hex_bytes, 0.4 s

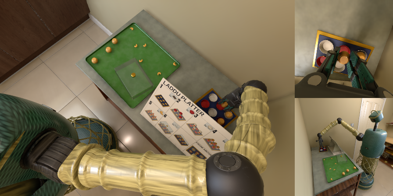R 468 851 223, 0 100 1, 60 1 -80, 32. Base. Camera 930, 4 96 28, 100 -4 0

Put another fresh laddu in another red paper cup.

80380E8398067FD800C01800800800
